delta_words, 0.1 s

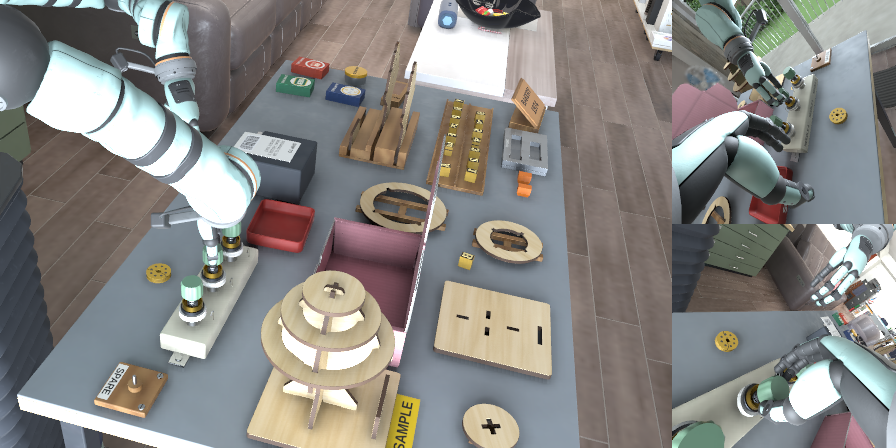R -117 629 786, 1 100 1, -17 -1 98, 34, tips 13 16 105, 20 62 105, 6 62 105. L -191 583 971, 0 100 0, -52 0 85, 52, tips 13 -7 105, 20 -72 105, 5 -72 105. Camera 732, 6 58 81, 99 -10 0

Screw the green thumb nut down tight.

R right 1 down 2 near 3 ccw 27 close 1t500499500i500500500m500501500 L near 1t500500500i500500500m500500500
